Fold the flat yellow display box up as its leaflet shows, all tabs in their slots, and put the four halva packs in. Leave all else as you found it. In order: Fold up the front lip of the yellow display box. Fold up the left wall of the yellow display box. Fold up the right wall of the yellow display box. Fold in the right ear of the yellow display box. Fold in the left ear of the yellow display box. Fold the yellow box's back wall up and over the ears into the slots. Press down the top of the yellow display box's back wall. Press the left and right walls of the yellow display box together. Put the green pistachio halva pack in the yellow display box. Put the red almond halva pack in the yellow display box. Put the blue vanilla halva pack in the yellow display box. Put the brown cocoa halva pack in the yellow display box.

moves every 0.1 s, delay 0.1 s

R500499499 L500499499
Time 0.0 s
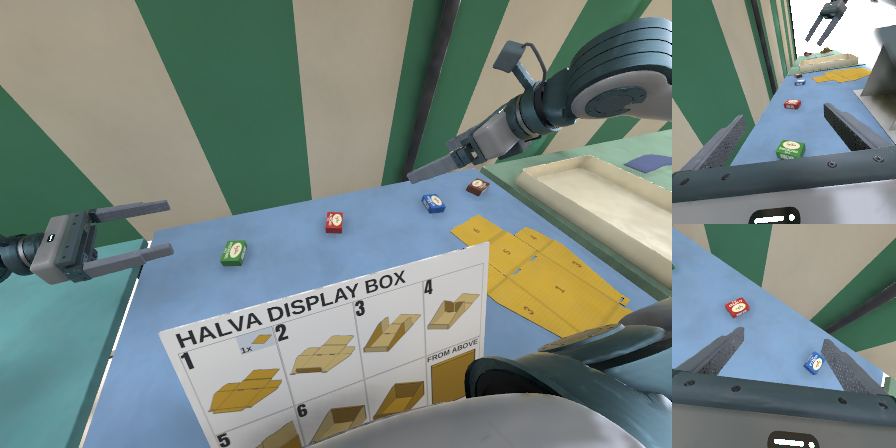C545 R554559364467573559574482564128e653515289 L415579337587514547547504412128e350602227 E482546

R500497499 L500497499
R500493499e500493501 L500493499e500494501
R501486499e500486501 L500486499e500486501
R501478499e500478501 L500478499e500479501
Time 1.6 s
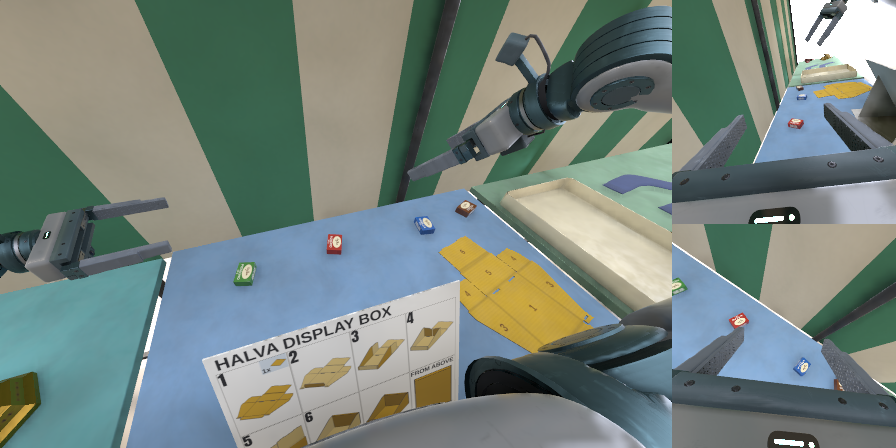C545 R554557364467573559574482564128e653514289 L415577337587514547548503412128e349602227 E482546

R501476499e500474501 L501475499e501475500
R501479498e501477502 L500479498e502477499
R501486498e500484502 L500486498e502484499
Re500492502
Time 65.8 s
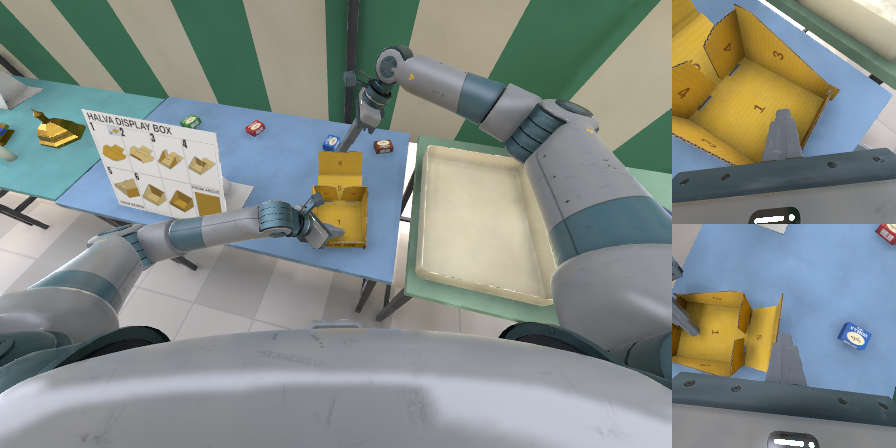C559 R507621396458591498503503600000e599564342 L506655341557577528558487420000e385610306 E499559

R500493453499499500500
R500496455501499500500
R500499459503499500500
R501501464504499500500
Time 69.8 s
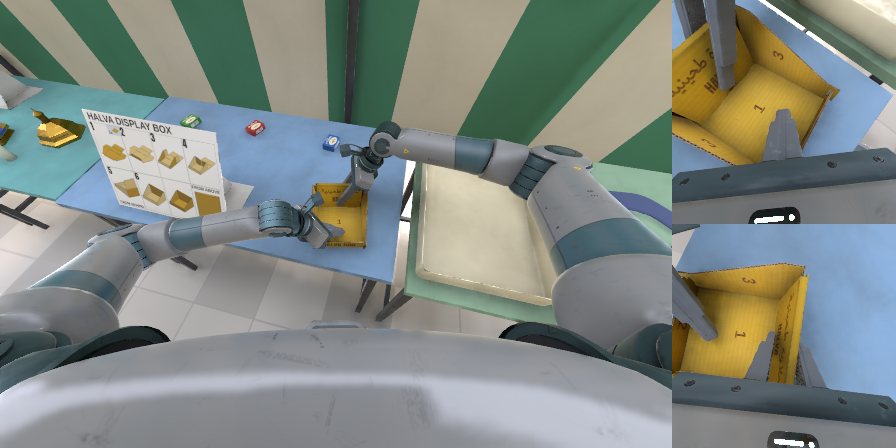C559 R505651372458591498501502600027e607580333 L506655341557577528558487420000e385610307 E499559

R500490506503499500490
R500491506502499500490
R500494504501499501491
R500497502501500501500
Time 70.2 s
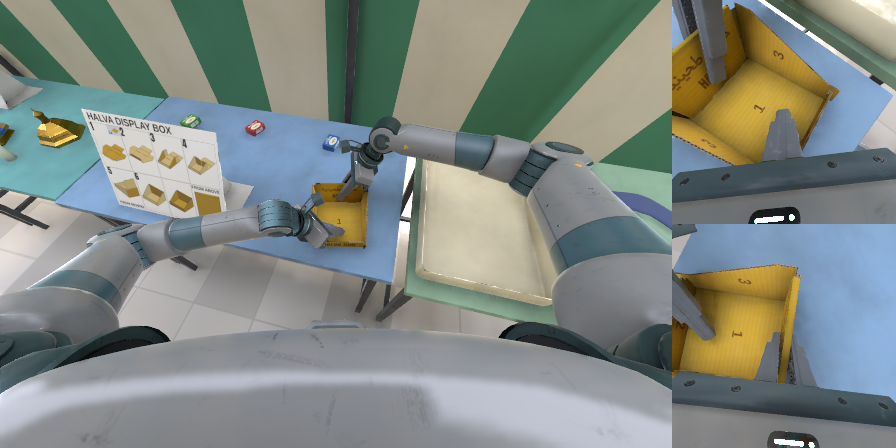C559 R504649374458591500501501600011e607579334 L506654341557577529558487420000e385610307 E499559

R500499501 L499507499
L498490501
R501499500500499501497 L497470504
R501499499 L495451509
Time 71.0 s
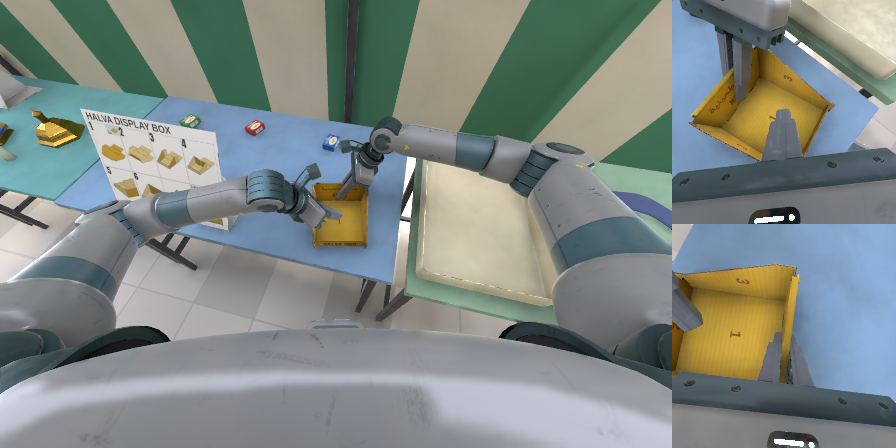C559 R504649374457591501501500600009e607579333 L503635347554579528559488420000e385600315 E499559

L485480546500503510500
R500501499 L483489551500504512500
L482495553500504513500
L485503544500504511500
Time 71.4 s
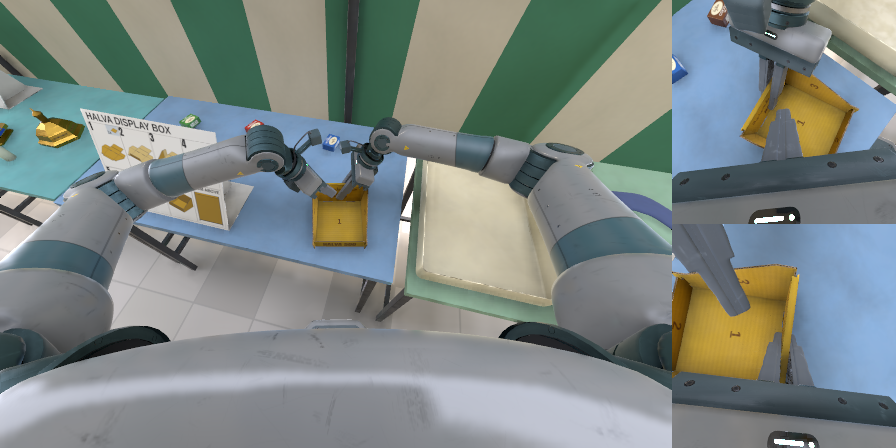C559 R504650374458591500501500600009e607579333 L498629363546585526556495417000e386588324 E499559

R500501499 L489511531500503508500
R500502499 L494516516
R500503499 L497516506e503503500
R500505499 L499513501
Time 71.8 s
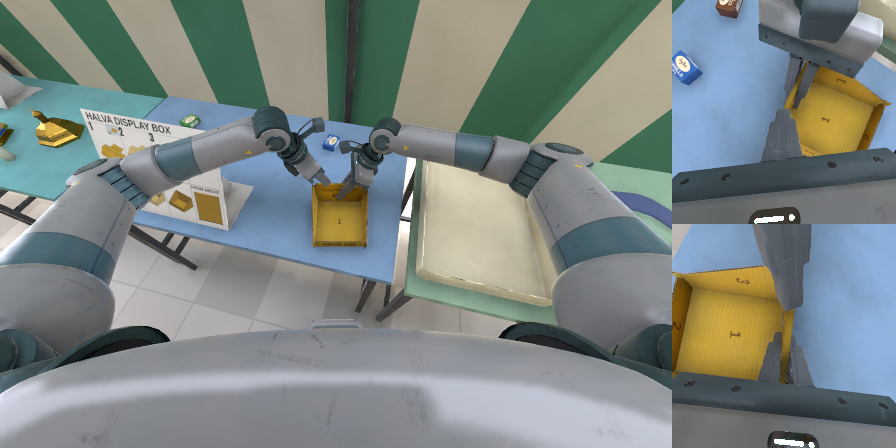C559 R504650374458591500501500600009e607579333 L495632373539589524553499416000e390584328 E499559

R500506499 L500511500
hold
hold
hold
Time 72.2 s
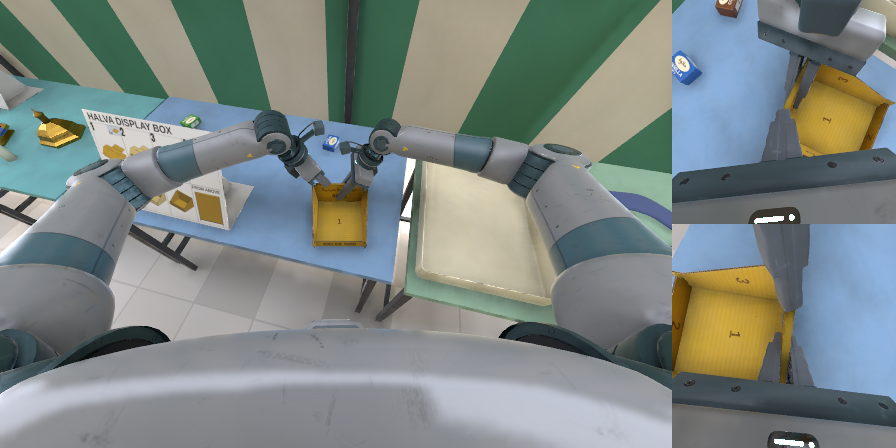C559 R504651375458591501501500600009e607580334 L495634374539589525553500415000e389584329 E499559

R500502499500500500516
R502496499
R509480500 L500509500
R516459501
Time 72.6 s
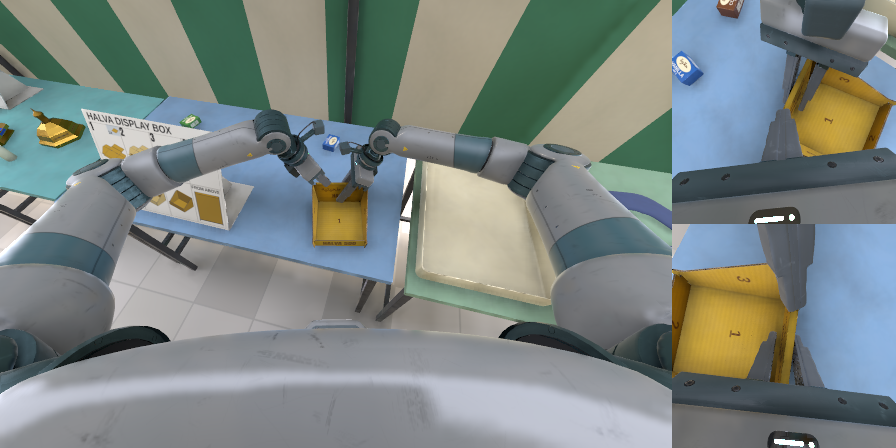C559 R505650374458591500501500600025e607580333 L495633375539589525553500415000e389584328 E499559

R522447500
R523446498500501500497
R522459494498506501507
R521476489497512501496
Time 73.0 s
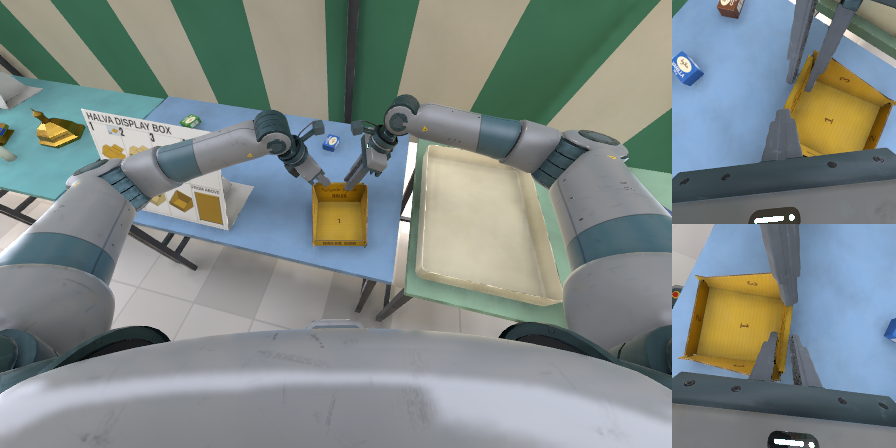C559 R512634374458591501502499600022e613572332 L495633375539589525554501416000e389584328 E499559

R520490486496517501500
R519496484497519501496e526497483
R519499482496520502500e524497483
R519501482496521502496e523500482 L499506497
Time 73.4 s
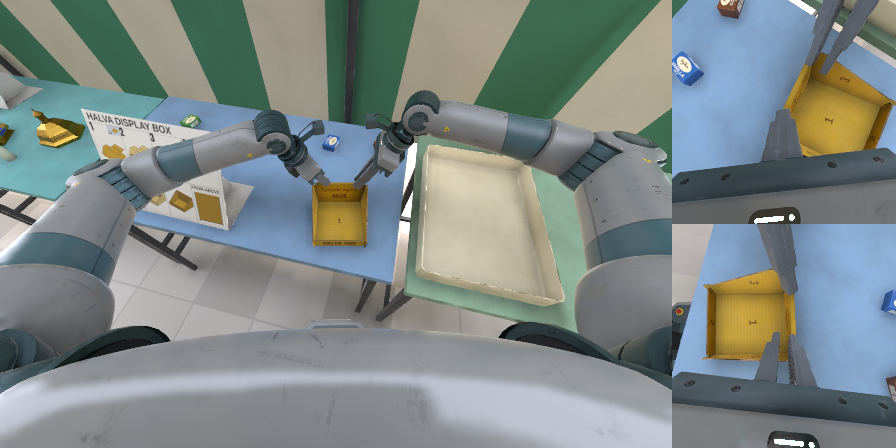C559 R519630369457590507522503598014e622569327 L495633375539589525554501416000e389584328 E499559

R519501482496521502500 L497492495498499501500
R518501482496521501500 L493479491498497500500
R518501482496521501500 L481478481496494498500
R518501481496521501490 L469488468494490497500
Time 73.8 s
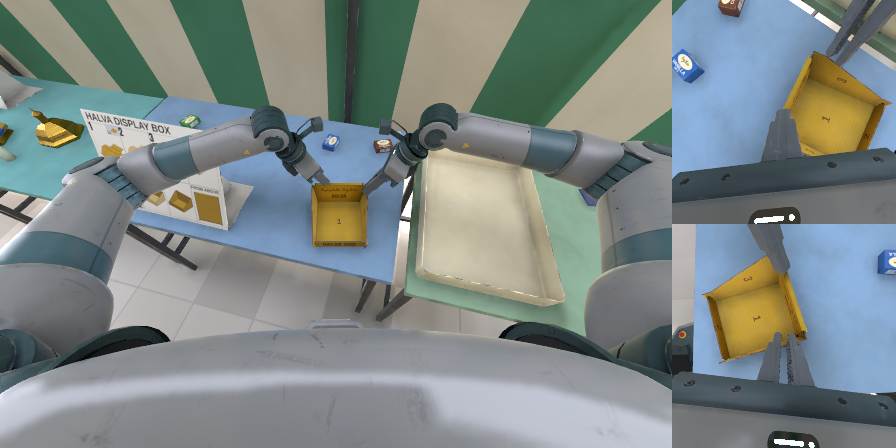C559 R525630363458590513545508589010e630569320 L493630372538589524555499417000e389583328 E499559

R518503481497521502500 L460501459492488496500
R516507481497520502500 L460509459491487496500
R513515485497516501500 L469518467493490497500
R508523490498511500500 L480528476495493498500
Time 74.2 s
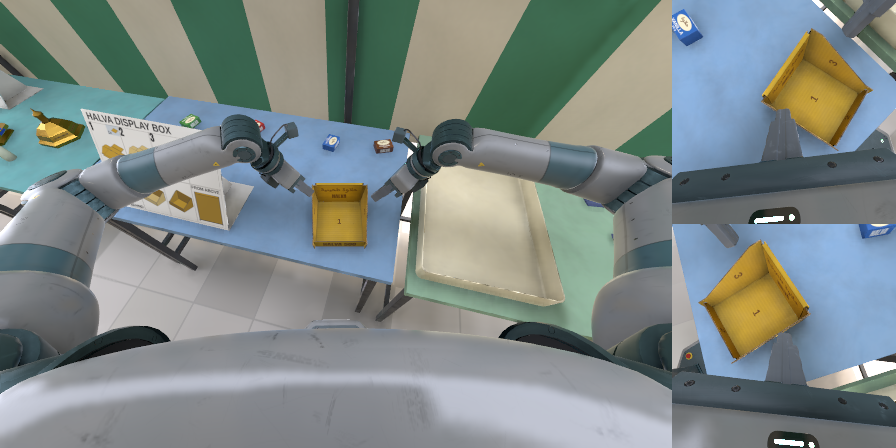C559 R531632357460589520565513575000e637571314 L481630360539589522566490426000e377583320 E499559

R501533495499506500500 L492539486497496499500
R496540497e493520498 L501543493e502520490
R490531498 L508532498
R487516499500500500500 L513516499
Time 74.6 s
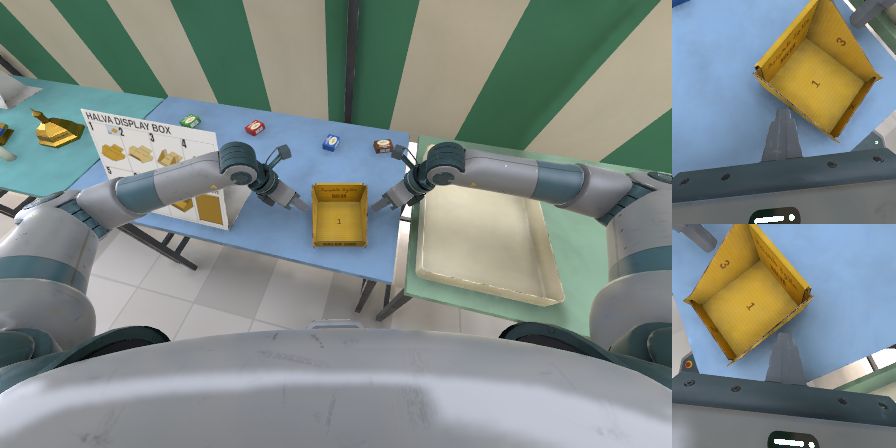C559 R532643355462590521571514569000e637577311 L478643356539590521569486429000e372589312 E499559

R486505499 L514504499
R488500499 L512500499
L509500499
R494500499
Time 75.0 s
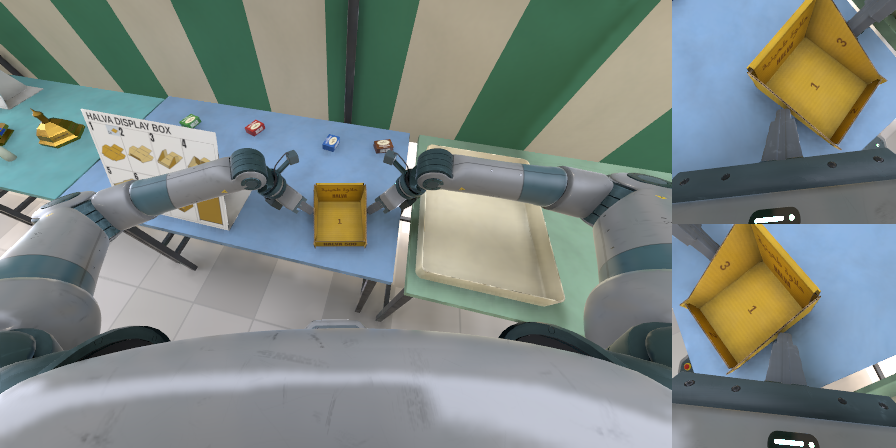C559 R528645356462590522571513569000e634579313 L482645356539590521570486430000e375591314 E499559

hold
hold
hold
R507495499 L493495499
R516489499 L484488499
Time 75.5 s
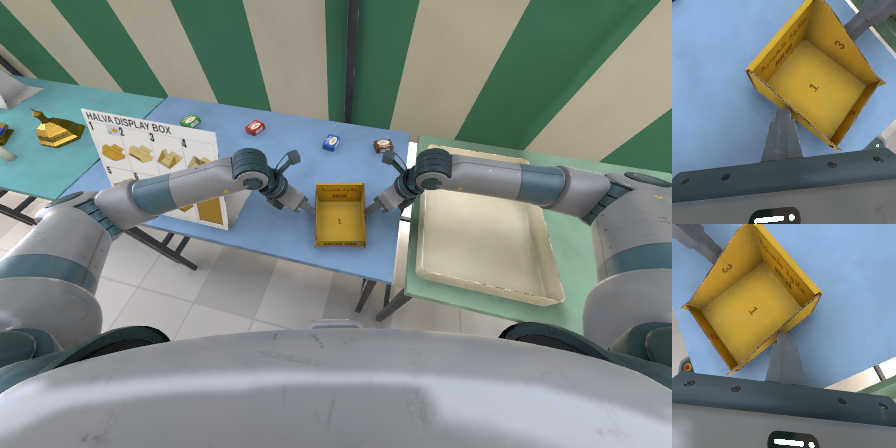C559 R528645356462590522571513569000e633580314 L482645356539590521570486430000e376592314 E499559

R518475499 L481473499
R515462499500500500514 L484460499500500500514
R512452502501502500507 L487450502501497500510
R512447507503505500514e510471500 L485446508503494500533
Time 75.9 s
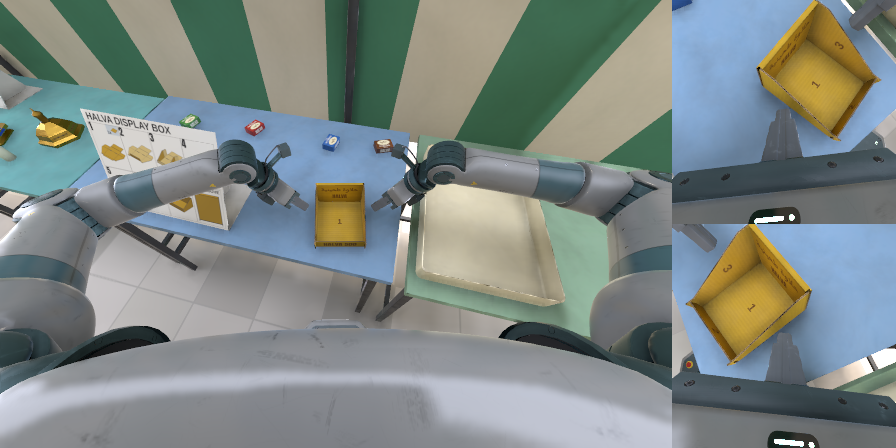C559 R532639356461590521571514569006e638575311 L477638356539590521569486429000e372587313 E499559

R517446514505510500500e511470498 L478446515505490500500
R522445520507514500529 L472446521507486500536
R526447524508516500500 L467448523508483500500
R528448526509517500514 L465449525509482500523e486472496
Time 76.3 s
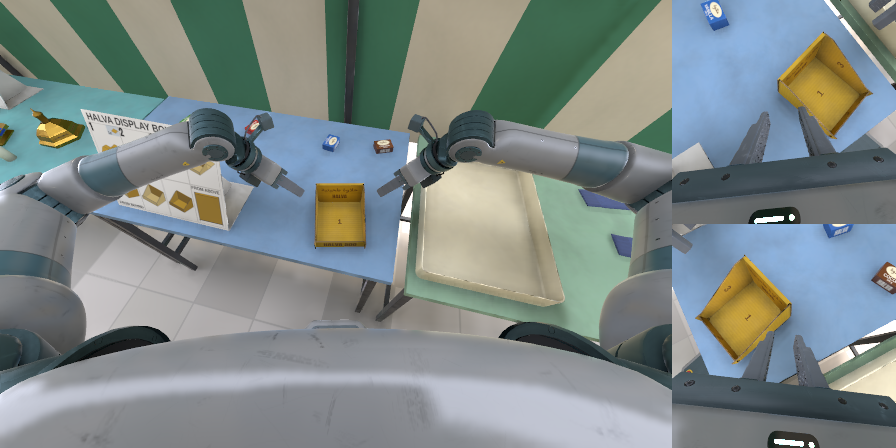C559 R539619361465588532579510561034e643563309 L469618362536588532578490438057e366575313 E499559

R529449527509518500500 L464449526509482500500
R529448528510518500515 L465449527509482500523
R529448528510518500500 L464449526509481500500
R529448527510518500515e502478500 L464449525510481500524
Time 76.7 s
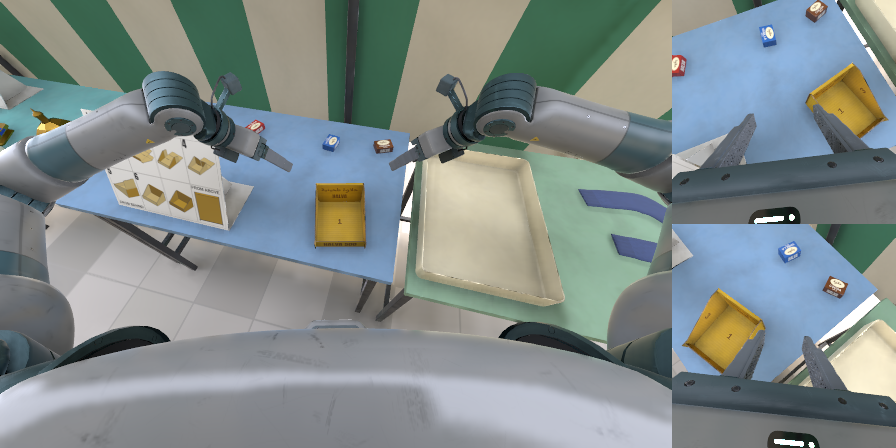C559 R548603369472584546589505546063e645558308 L458602370529584546588495453105e362568311 E499559

R530448527509519500500e502477501 L464449525510481500500
R528451525509518500500 L466451523509483501500
R520465517506512500500 L476466516506488501500
L487482508
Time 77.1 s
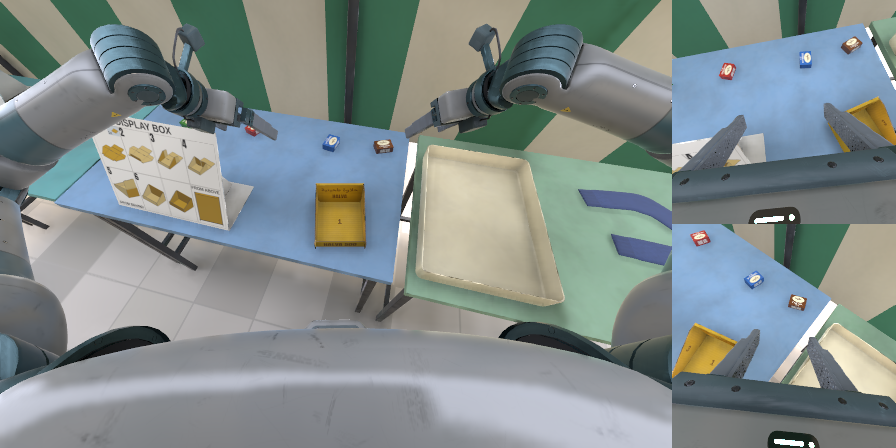C559 R558586379483579560597501526078e646551307 L446585379517578560596499474128e360561311 E499559

R504494502 L495494502502497500500
R501498500501501499500 L499498500501499500500
hold
hold
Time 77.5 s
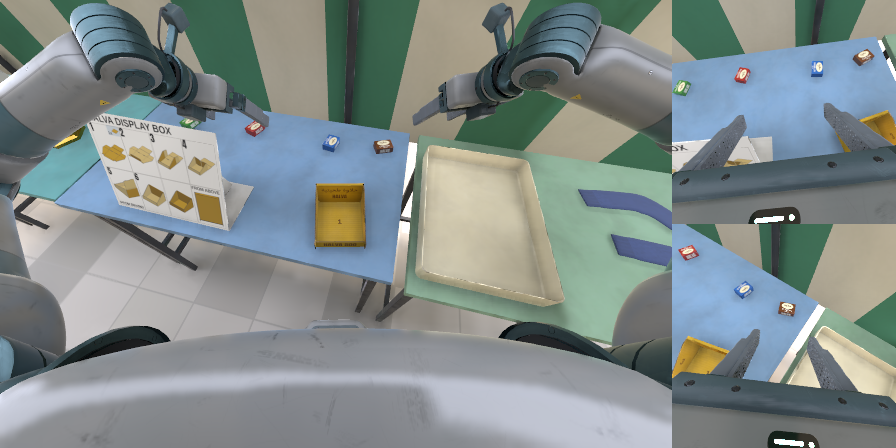C559 R561582381486577562598500521078e646549307 L443581381513577563598500479128e359559311 E499559

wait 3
R499499498
hold
R499499498
hold
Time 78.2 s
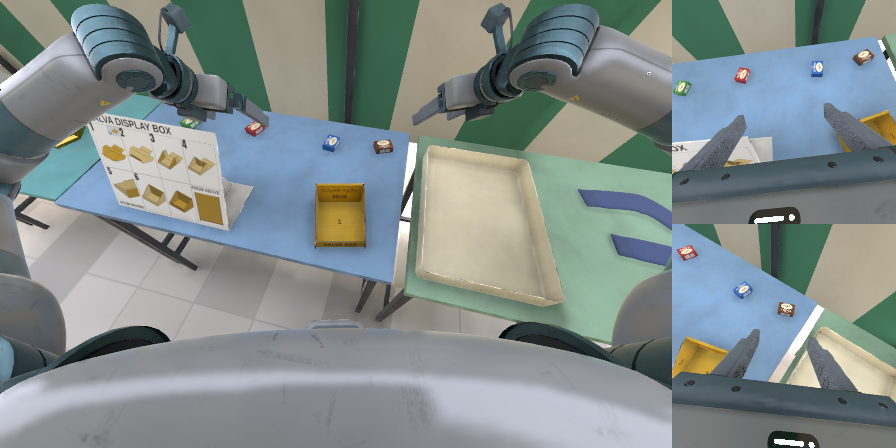C559 R560581381487577563598500521078e646549308 L443581381513577563598500479128e360559311 E499559

hold
B500501500
B502505499
B504511498
B505518497
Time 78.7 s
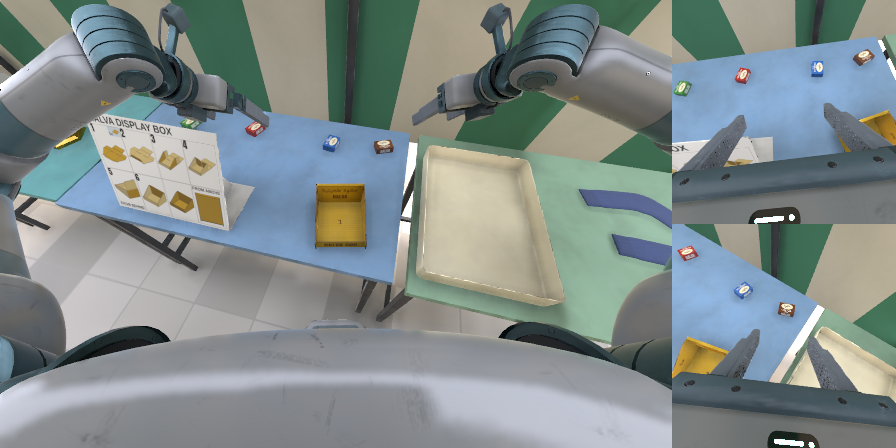C559 R560581381487577563598500521078e645549308 L443581381513577563598500479128e359559311 E499559

R497499500500500500500 B507524497
B509529496
B511534495
B512540494
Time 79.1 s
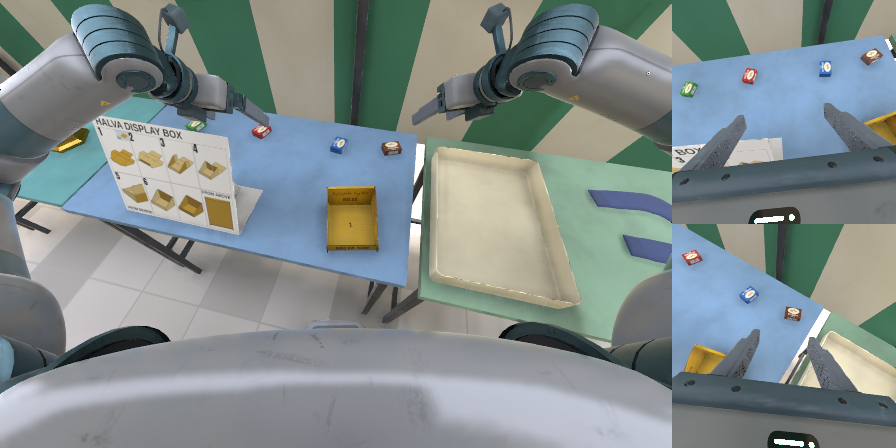C559 R560581381487577563598500521078e647549308 L443581381513577563598500479128e361559310 E499559

B514544494
B515549493
B516553493
B518557492
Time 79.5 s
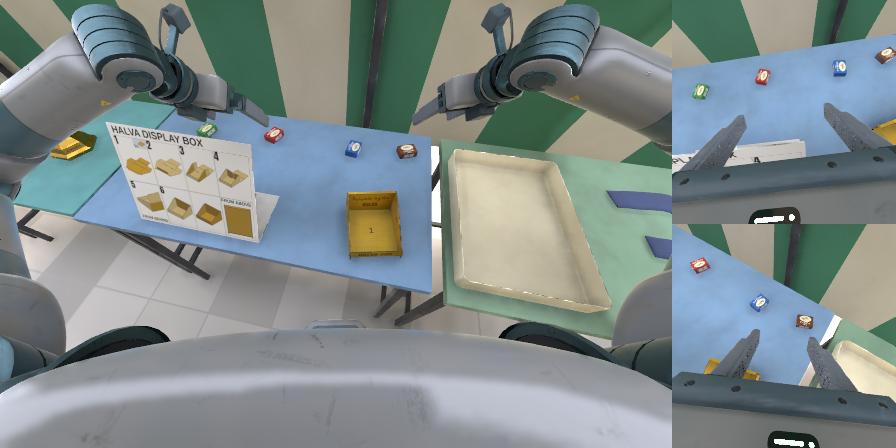C559 R560582381487577563598500521078e648549307 L443581381513577563598500479128e362559310 E499559

B519560492
B520563491
B521565490
B521567490
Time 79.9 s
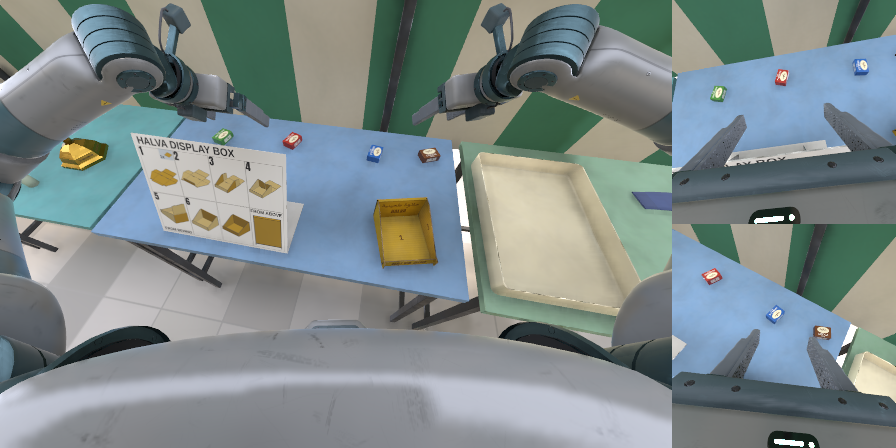C559 R560582381487577563598500521078e649549307 L443581381513577563598500479128e363559309 E499559

B521568491
B522569490
B522569490
B522569490
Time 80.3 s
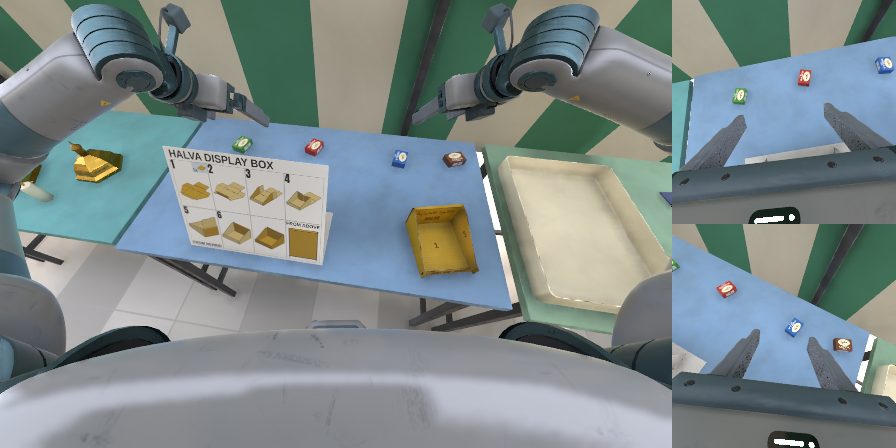C559 R560581381487577563598500521078e649549307 L443581381513577563598500479128e363559309 E499559

B522569490
B521568490
B521566491
B520563491
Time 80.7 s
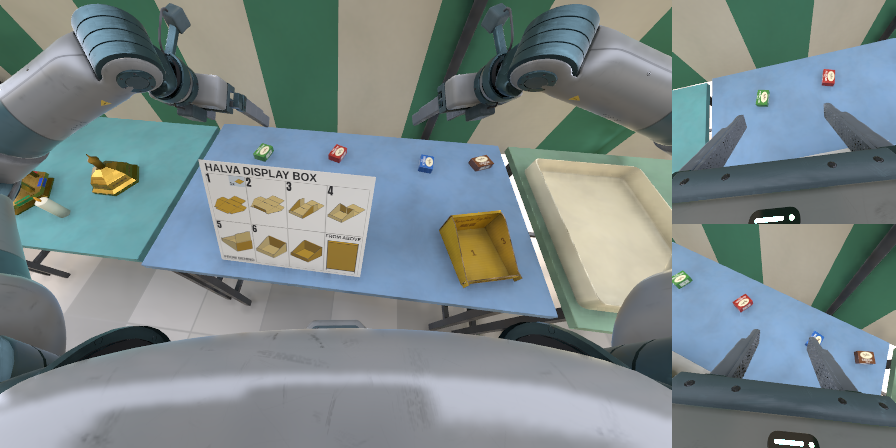C559 R561582381487577563598500521078e650549307 L443581381514577563598500479128e363559309 E499559

B519561491
B518558492
R501499498 B517554492
B516550493
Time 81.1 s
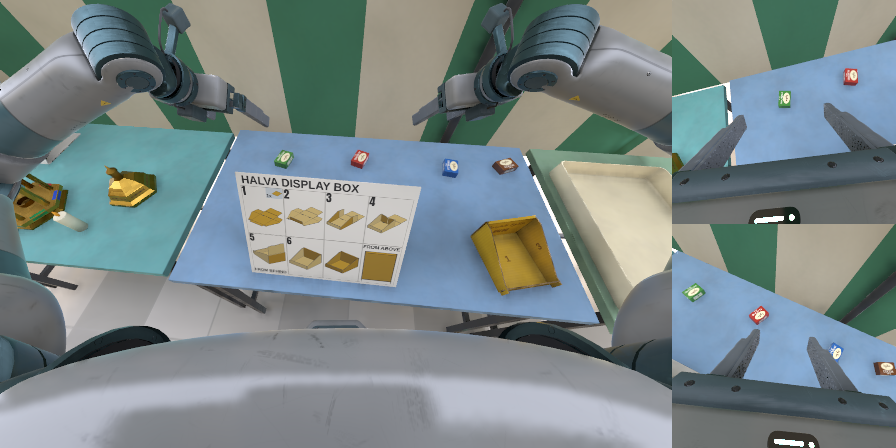C559 R561581381487577563598500521078e647549307 L443581381514577563598500479128e360559311 E499559

B514545494
B512541494
B511536495
B510530496
